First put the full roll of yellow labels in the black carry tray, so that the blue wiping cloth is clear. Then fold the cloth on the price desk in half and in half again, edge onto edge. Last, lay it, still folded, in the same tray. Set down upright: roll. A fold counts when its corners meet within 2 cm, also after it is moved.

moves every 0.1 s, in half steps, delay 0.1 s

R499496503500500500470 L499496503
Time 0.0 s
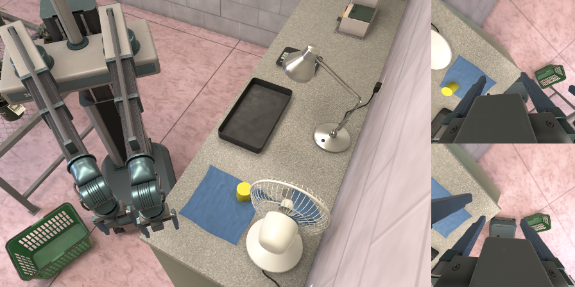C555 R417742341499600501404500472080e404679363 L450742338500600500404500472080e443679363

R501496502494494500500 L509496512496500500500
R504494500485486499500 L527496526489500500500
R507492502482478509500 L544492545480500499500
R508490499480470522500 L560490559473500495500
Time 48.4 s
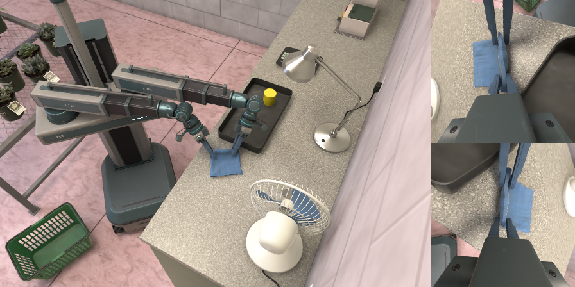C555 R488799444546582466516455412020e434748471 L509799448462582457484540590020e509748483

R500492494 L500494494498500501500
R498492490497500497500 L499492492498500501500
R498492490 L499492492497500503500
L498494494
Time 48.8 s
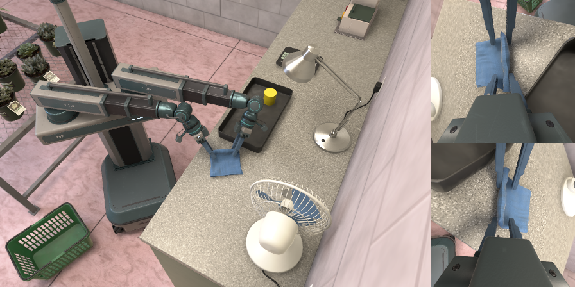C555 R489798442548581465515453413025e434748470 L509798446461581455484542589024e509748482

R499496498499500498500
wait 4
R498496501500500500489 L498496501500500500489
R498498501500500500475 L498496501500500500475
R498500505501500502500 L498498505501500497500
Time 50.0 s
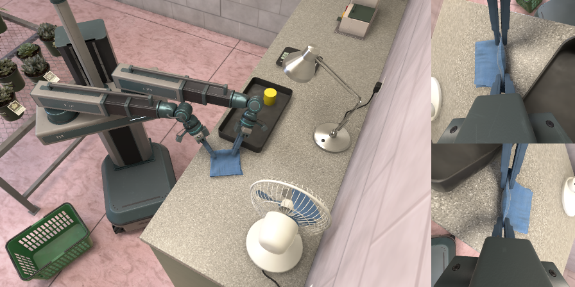C555 R489799443547581465515454413004e434748471 L509799447462581456484541590004e509748482

R497498503
hold
R498498501
hold
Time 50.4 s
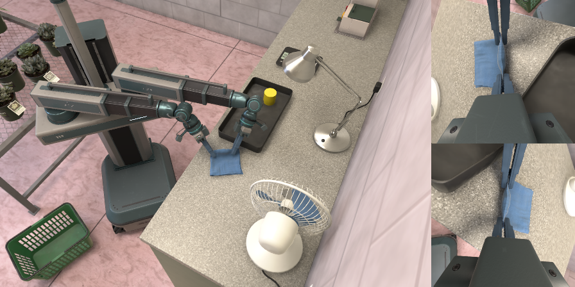C555 R489799444546582466515455412004e434748471 L509799448462581456484541590003e509748483

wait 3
R500478489488494490500 L498478488484502502500
R504454477475490479500 L497454475465506504500
R506440470468488476500 L500438470456510508500
R509432467463486475500 L502430465455512510500
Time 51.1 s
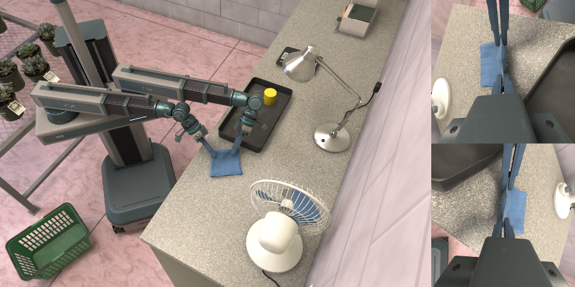C555 R489795441554575461515446417004e430748471 L509795445459575447485552584003e510748485

R514428463460486478500 L507428461457512511500
R517426460459484481500 L513426461459510511500
R522428462458484485500 L516428468463508509500
R527432469457484488500 L523432481465502509500
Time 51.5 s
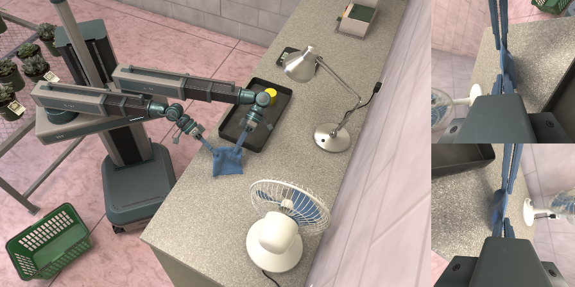C555 R493781433569552450513423438004e424748471 L511780437449551431487575565003e518748487

R548442493461480493500 L542442515472486506500
R570454517467474497500 L561454544479470506500
R583468529478468498500 L570468557485460501500
R586478532486464497500 L572480557490456497500
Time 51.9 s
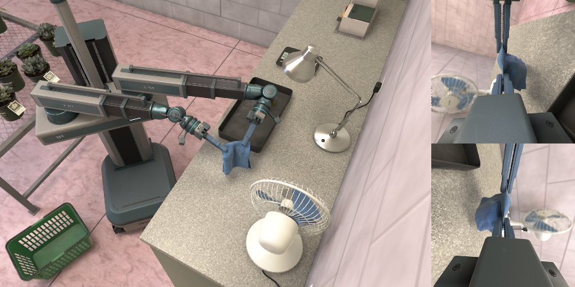C555 R504769431580533449516408465004e429748469 L521769439455532417478586546003e524748496

R585488528491468499500 L570488551493454494500
R584494526496474500500 L570494547497454491500
R591498526496474501500 L576498544501454491500
R593500527497474503500 L579500541502454493500
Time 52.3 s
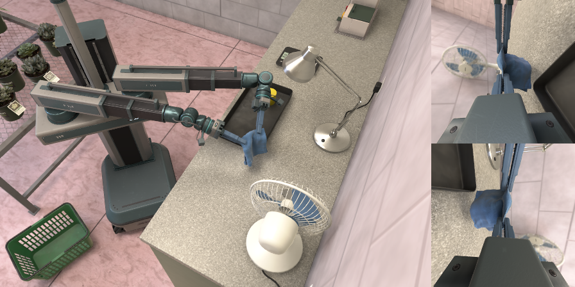C555 R524767437590529468523405477004e443748464 L537766451487529405469590532003e520748512

R596502529497480503500 L582502542504452492500
R588504536498486505500 L576504549505454492500
R564510558504482505500 L554508565508466497500
R533514579511474507500 L528512581508480504500
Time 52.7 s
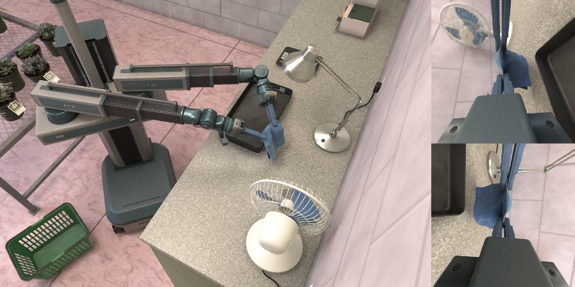C555 R545768444593531481528406483004e462748462 L555768461522531408464591522003e516748519

R501516589516470509500 L501514589507490508500
R476518592521468511500 L476518590508494510500
R446522579520476514500 L447524575510496511500
R424528560517488517500 L423530556512496515500
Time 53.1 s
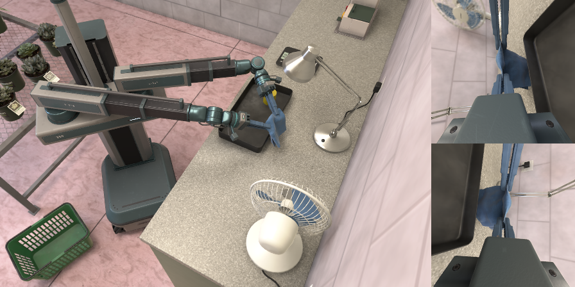C555 R548772463592538505539410479004e465748465 L557772480530537412457588523003e513748532

R415540546515498524500 L415540546516494522500
R421552540514502531500 L421550540522490524500
R433560533516502539500 L434558535527490526500
R442564528520502542500 L445562529529490528500
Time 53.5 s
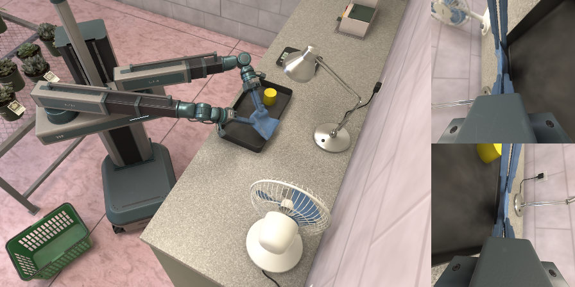C555 R531781474584553514554421470004e453748470 L540781491528552419444577530003e497748537

R451562524518504544500 L454562525531488527500
R457556522516504543500 L456556525532488524500
R461540521513502536500 L461540523526492518500
R468526516509502524500 L468524518517494511500
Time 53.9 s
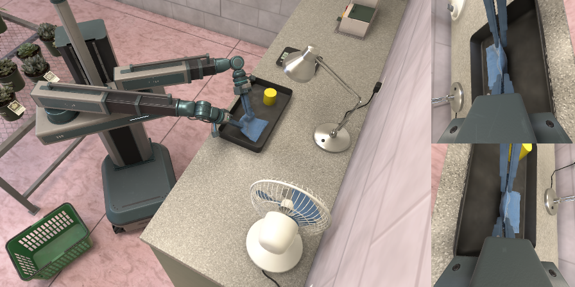C555 R519795480564574521575448459004e454748472 L529794497522574436427556540003e490748533

R480512509505502513500 L481510511510496505500
L492502503
hold
hold
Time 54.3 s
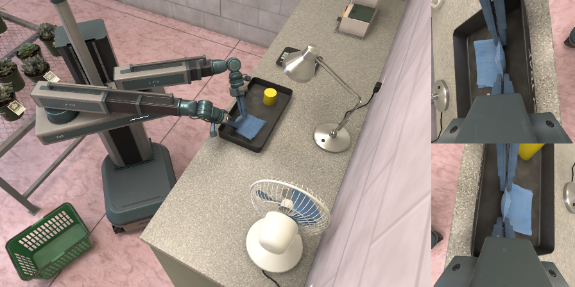C555 R515798482555580524580459456004e455748472 L525798500520580444423548542003e487748531

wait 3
R499498498
L498496501
hold
hold
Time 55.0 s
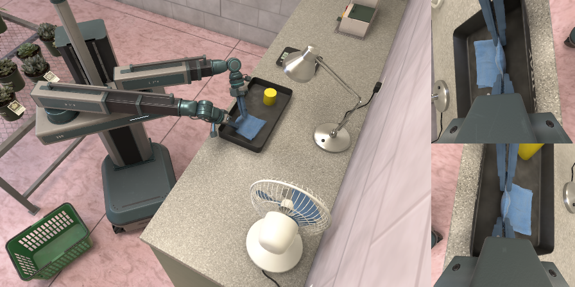C555 R515798482555580524580459456004e455748472 L525798500520580443423549542003e487748532

R502498499
R503498497
R503498497
R503496497
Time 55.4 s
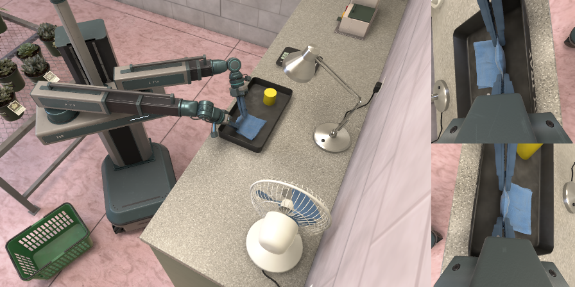C555 R516798482555580524580459456004e456748472 L525798500520580443423549542003e487748532

hold
R500498500
hold
hold
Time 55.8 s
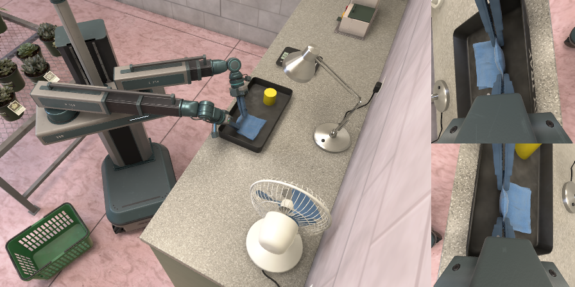C555 R517798481555580524580458456004e457748471 L525798500520580443423549542003e487748532

R499498498500500500516 L499496498500500500516
hold
R501498497 L501496497
hold
R500496500 L500496500
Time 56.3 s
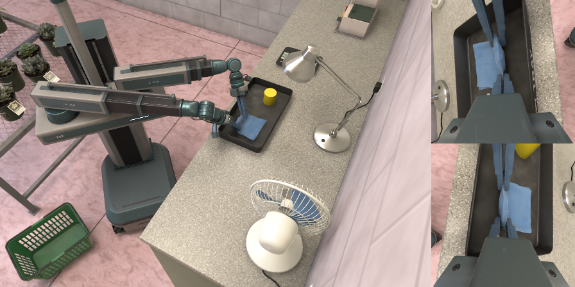C555 R517798481555580524580459456019e457748471 L525798500520580443423549542006e488748531

hold
hold
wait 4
R500492500501498497500 L499494498494508517500
R500486500504498492500 L499488498485514535500
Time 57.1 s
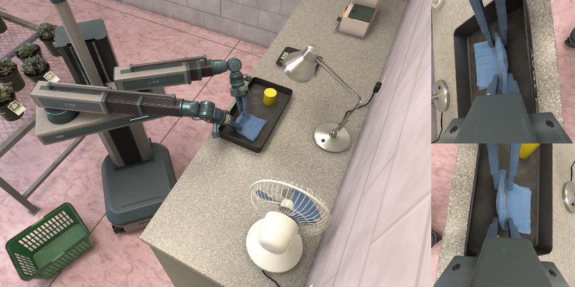C555 R517798481555580524580459456020e457748471 L525798500520580443423549542019e488748531

R500480500507500489500 L502478499482514539500
R499470498508500482540 L500468500479512531540
R498456494510500475500 L501456502474504510500
R498442488514500469500 L506442504466496493500
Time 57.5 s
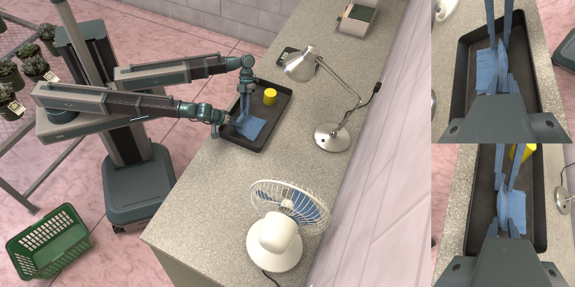C555 R518794481561574528576454455020e454748469 L526794499494574433417534545019e504748537

R497432474517500464500 L517432513460494491500
R498430460515502465500 L532430522463498497500
R497444458511502472500 L534442524470500500500
R498458465508500482500 L528458519478500499500
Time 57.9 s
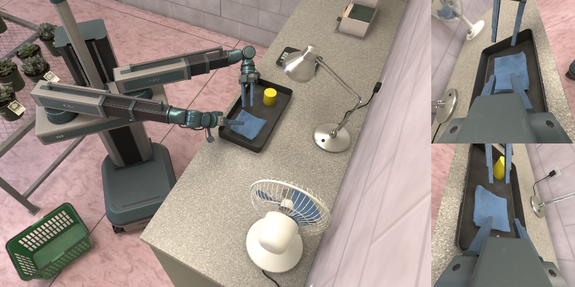C555 R517781476577553534563442449054e444748461 L530781502498553415418547531040e507748548

R498476482505500490500 L512476508
R498490494
hold
hold
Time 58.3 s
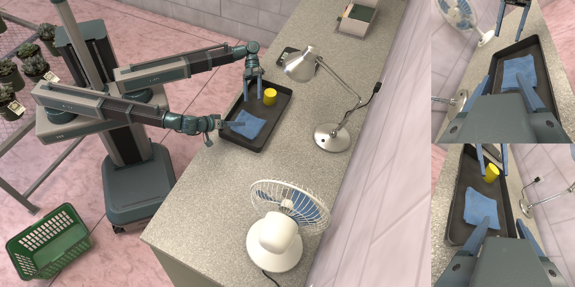C555 R517776471582545536558438446060e442748456 L534776505498545411418550527059e511748553

hold
hold
L499496498500500500500
hold
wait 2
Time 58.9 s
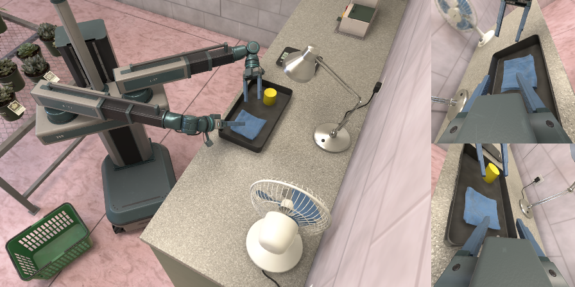C555 R517776471582545536558438446060e442748457 L534776505498545411418550527059e511748553

hold
hold
hold
hold
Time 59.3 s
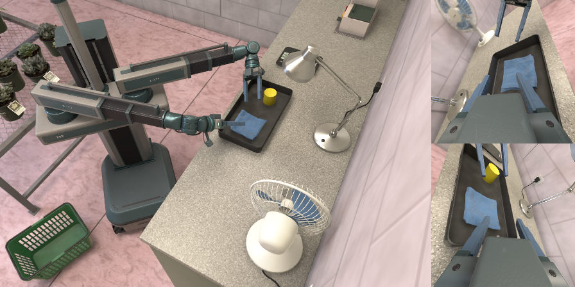C555 R517776471582545536558438446060e442748457 L534776505498545411418550527059e511748553

hold
hold
hold
hold
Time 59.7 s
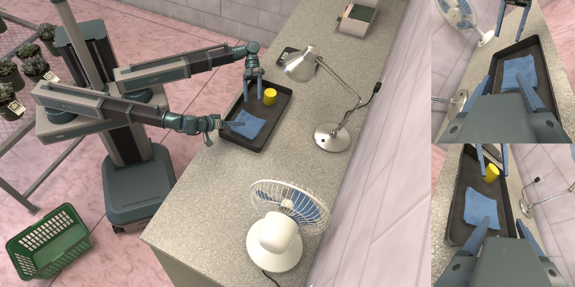C555 R517776471582545536558438446060e442748457 L534776505498545411418550527059e511748553

done
